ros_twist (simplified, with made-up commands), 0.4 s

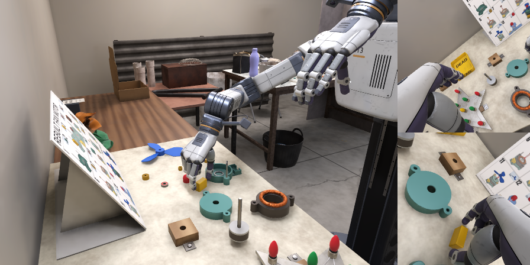R 665 -57 28, 0 0 -100, 90 44 0, 31, tips 15 15 124, 15 78 126, 6 44 74, -10 40 66, -21 39 59. L 512 185 322, 0 0 -100, -100 0 0, 96, tips 15 12 123, 21 -106 124, 4 -106 125, -13 -107 122, -28 -104 102. Base. Camera 942 578 462, -36 -85 -38, -92 40 -2

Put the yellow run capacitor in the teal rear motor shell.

right_twist: {linear: {x: 0.000, y: 0.000, z: 0.000}, angular: {x: 0.00, y: 0.00, z: 0.00}}
right_gripper: {position: 0.022}
right_thumb: {thumb_x: 0.000, thumb_y: 0.013, thumb_z: 0.003}
right_index: {index_x: -0.001, index_y: -0.019, index_z: 0.002}
right_middle: {middle_x: 0.000, middle_y: 0.000, middle_z: 0.000}
right_ring: {ring_x: 0.000, ring_y: 0.000, ring_z: 0.000}
right_little: {little_x: 0.000, little_y: 0.000, little_z: 0.000}
left_twist: {linear: {x: 0.000, y: 0.000, z: 0.000}, angular: {x: 0.00, y: 0.00, z: 0.00}}
left_gripper: {position: 0.096}
left_thumb: {thumb_x: 0.000, thumb_y: 0.000, thumb_z: 0.000}
left_index: {index_x: 0.000, index_y: 0.000, index_z: 0.000}
left_middle: {middle_x: 0.000, middle_y: 0.000, middle_z: 0.000}
left_ring: {ring_x: 0.000, ring_y: 0.000, ring_z: 0.000}
left_little: {little_x: 0.000, little_y: 0.000, little_z: 0.000}
cmd_vel: {linear: {x: 0.000, y: 0.000}, angular: {z: 0.000}}
